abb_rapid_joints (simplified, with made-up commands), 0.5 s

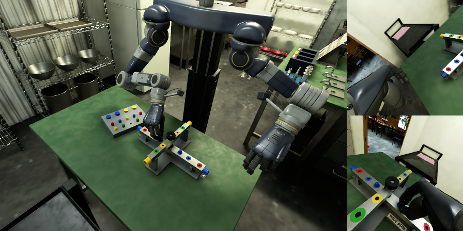R joints 45 31 -102 121 -1 -79 68, 387 7 928, 8 27 -96, 99 8 11, 5, tips 15 34 124, 24 54 126, 6 55 126, -10 43 56, -22 41 51. L joints 87 68 -66 103 80 -80 -11, 442 378 1058, 0 -1 -100, -94 35 -1, 37, tips 15 -21 125, 23 -72 125, 6 -73 125, -10 -40 66, -21 -39 60. Torso joints 624. Base. Camera 881 301 1527, -69 -33 -64, -48 88 6
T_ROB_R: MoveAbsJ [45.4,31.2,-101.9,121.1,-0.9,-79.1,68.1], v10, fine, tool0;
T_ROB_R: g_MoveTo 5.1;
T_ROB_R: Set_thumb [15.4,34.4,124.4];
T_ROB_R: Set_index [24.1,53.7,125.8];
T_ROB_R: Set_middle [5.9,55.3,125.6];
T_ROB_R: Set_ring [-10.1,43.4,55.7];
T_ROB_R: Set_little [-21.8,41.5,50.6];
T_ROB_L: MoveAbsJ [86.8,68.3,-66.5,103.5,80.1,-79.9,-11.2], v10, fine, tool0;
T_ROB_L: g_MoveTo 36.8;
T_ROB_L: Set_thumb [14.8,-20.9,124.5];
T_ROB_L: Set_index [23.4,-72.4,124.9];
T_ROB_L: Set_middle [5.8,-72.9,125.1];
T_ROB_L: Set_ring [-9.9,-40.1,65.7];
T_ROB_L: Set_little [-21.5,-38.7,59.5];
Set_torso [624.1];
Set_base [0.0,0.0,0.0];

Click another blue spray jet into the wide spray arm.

T_ROB_R: MoveAbsJ [25.9,33.9,-88.7,116.1,0.0,-93.9,65.7], v200, fine, tool0;
T_ROB_R: g_MoveTo 0.0;
T_ROB_R: Set_thumb [17.3,50.4,119.2];
T_ROB_R: Set_index [22.0,46.1,122.7];
T_ROB_R: Set_middle [5.5,46.7,121.6];
T_ROB_R: Set_ring [-10.4,42.8,55.8];
T_ROB_R: Set_little [-21.4,41.5,50.6];
T_ROB_L: MoveAbsJ [86.8,68.3,-66.5,103.5,80.0,-79.8,-11.2], v10, fine, tool0;
T_ROB_L: Set_thumb [14.8,-20.3,124.5];
T_ROB_L: Set_middle [5.7,-73.0,125.1];
T_ROB_L: Set_ring [-9.9,-40.0,65.4];
T_ROB_L: Set_little [-21.2,-38.7,59.5];
Set_base [-0.1,0.0,0.0];
